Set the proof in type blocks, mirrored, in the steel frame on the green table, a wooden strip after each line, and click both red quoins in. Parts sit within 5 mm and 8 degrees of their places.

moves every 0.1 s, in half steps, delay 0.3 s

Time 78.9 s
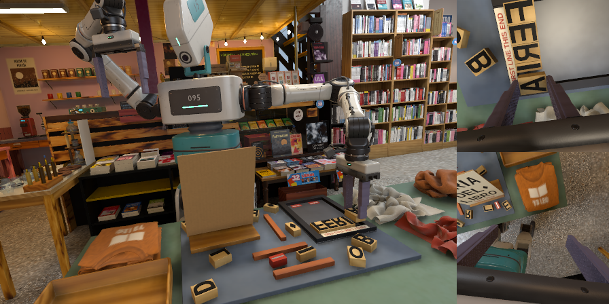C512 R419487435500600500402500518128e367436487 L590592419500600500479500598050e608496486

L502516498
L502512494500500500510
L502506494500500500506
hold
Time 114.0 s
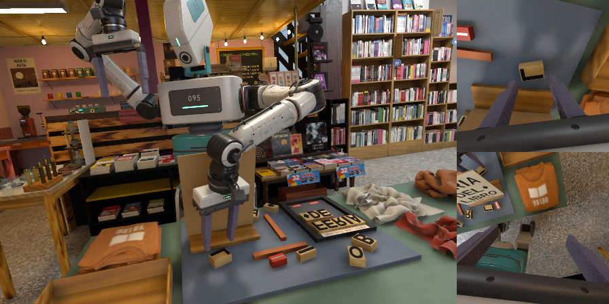C512 R419487435500600500402500518128e367437487 L485588387485596524414500448059e552500414

L500546500500502500500
L500546500
L500530498500500500487e490508499
L502514498e494500498
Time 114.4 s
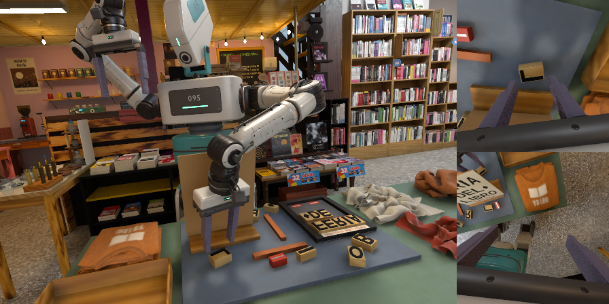C512 R419487436500600500402500518128e367437487 L485591387485596524415500448059e552501414

L500504500500498498500
hold
hold
hold
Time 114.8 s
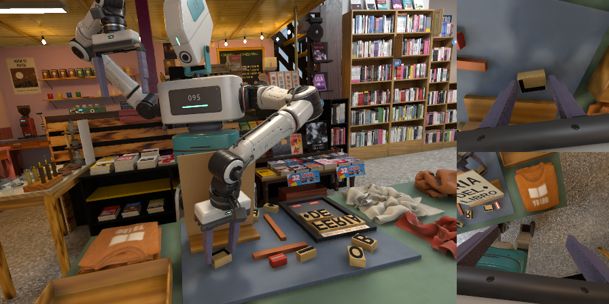C512 R419487435500600500402500518128e367436487 L485598387485596524414500449059e550504413

L500500500500500500495
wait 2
L500468500
L506438502500496500500
L539442509502480496500
L576462521505460492500
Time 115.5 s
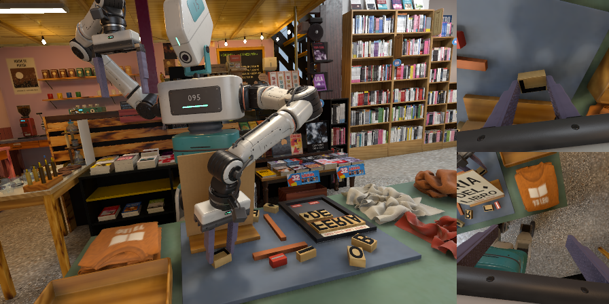C512 R419487435500600500402500518128e367436487 L485598387486596524415501448050e550505413

L594478529509446489500e591472536
L601488537511440489500e590478548
L601494541509442489500e590488556
Re500498500 L599498543507446489500e589490566
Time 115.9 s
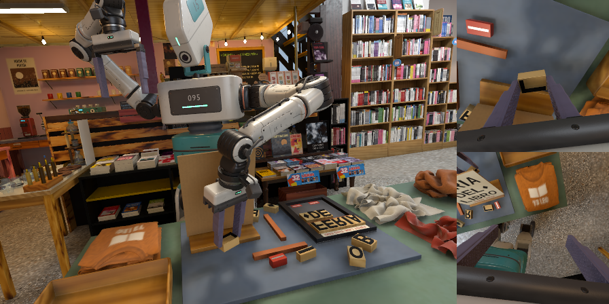C512 R419487435500600500402500518128e367436487 L494587389485596522424504435050e561498417

L599500543503450492500e586492576
L597498545502454496500
L596498549498458498500
L596500551496464498500
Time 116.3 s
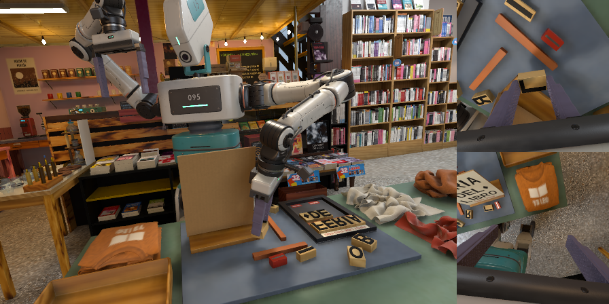C512 R419487435500600500402500518128e367436487 L516585398483596521460513409050e581494430

L594498550494468500500
L594498552492472503500
L594500552490476503500
L594504554490478503500e518524643
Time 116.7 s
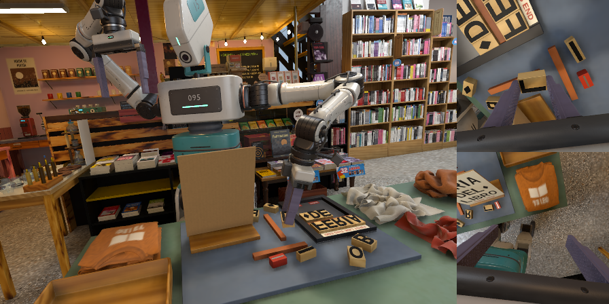C512 R419487435500600500402500518128e367436487 L537585409478597513492511401050e600495453

L592508556492482503500e504526636
L590512554492486503500
L582516550496488502500
L569516543498492500500
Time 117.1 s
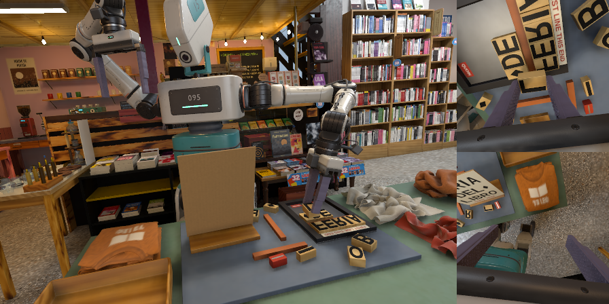C512 R419487435500600500402500518128e367436487 L558584421474597501512504401050e608500486

L546514529500496498500
L527510516
L513506507
hold
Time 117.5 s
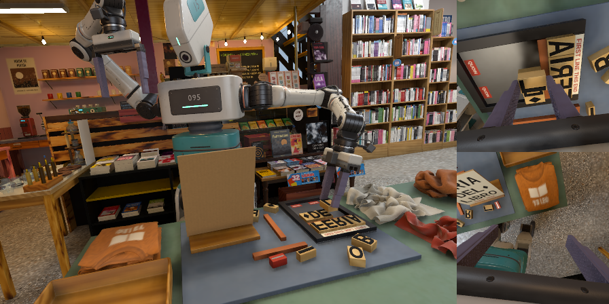C512 R419487436500600500402500518128e367436487 L576588432473596494521500402050e605502508

hold
hold
L500524498e501508492
L500544498
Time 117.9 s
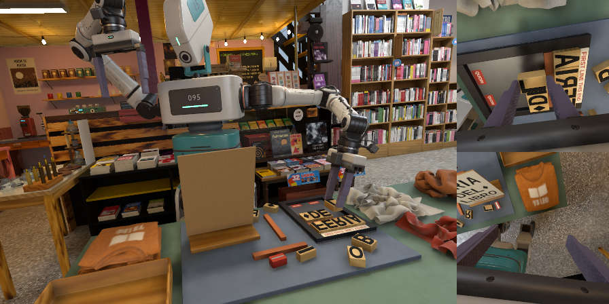C512 R419487435500600500402500518128e367436487 L580589435473596494521500402050e604502510

L498538496
L496520494500498500510
L498506494500498500506
hold
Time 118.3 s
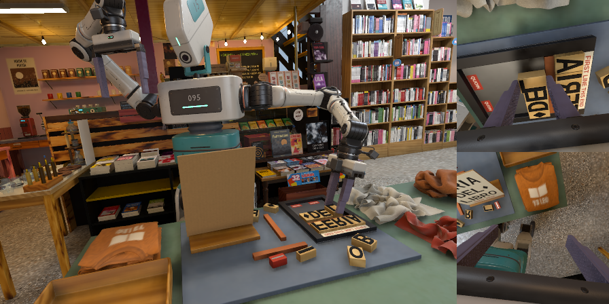C512 R419487435500600500402500518128e367436487 L579595434473596494521500402050e605503508

hold
hold
hold
hold
hold
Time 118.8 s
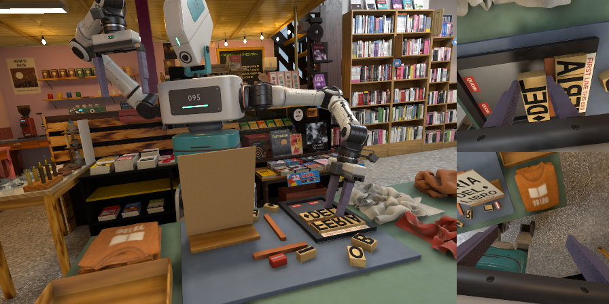C512 R419487436500600500402500518128e367436487 L579597434473596495522500402050e605503506

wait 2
L500476500
L498450500500504500500
L488450501496522496500e497500512
L474464500489542493503e498504502
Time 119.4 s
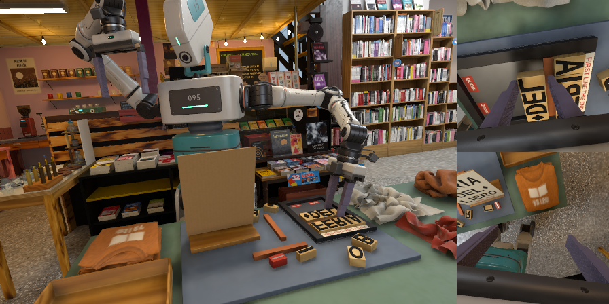C512 R419487435500600500402500518128e367436487 L579597433473596494522500402056e605503506

L464478497487554491500e503496492
L458488497487562491500e505496480
L456494497487564491500e506494475
L454498495487564491500e508492471
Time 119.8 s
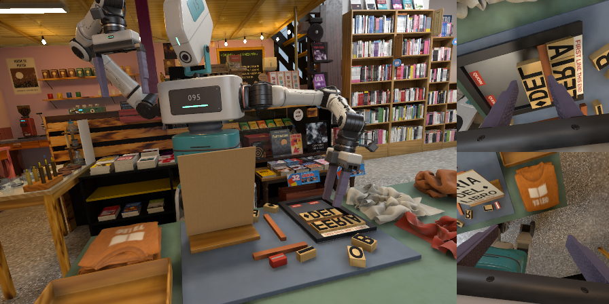C512 R419487435500600500402500518128e367436487 L576587433475597494505495400056e605503509

L452500497489564491500e507496463
L452498495489564491500e507494459
L452500497491564491500e507492451
L452502497491564491500e504490444
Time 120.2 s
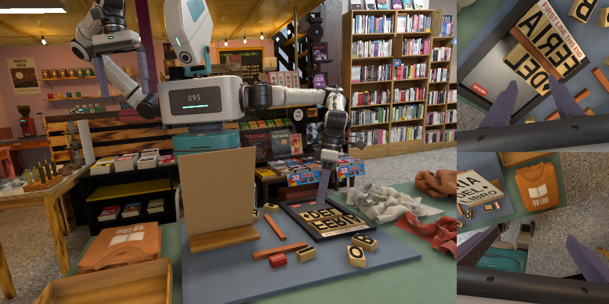C512 R419487436500600500402500518128e367436487 L566585432480598496457487410059e606501503

L452502497493564492500e502494440
L450502496493564492500
L450502496493564492500
L450502498495564492500
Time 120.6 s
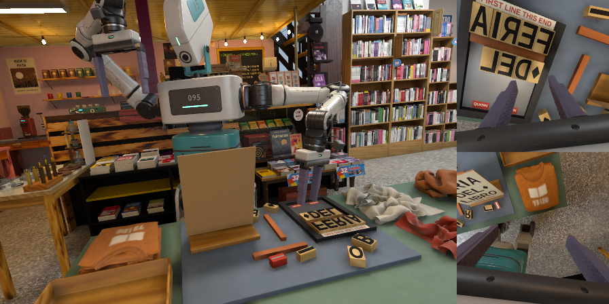C512 R419487435500600500402500518128e367436487 L555585431486599497419487443059e608500492

L450502496497564492500
L448502496497564492500
L448504496497566492500
L448506498497564492500
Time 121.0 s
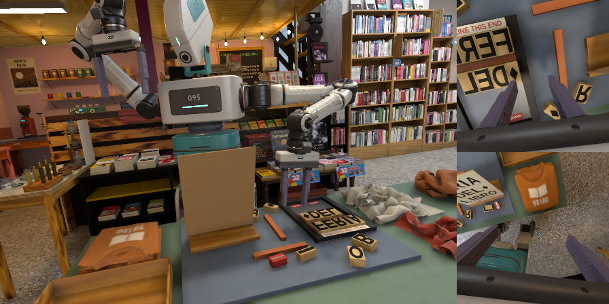C512 R419487435500600500402500518128e367436487 L544586431491600498401491490059e607498476

L454506497500554494500e464494420
L460508497502544496500e467492434
L472510496500530498500e473496454
L482512499500516498500
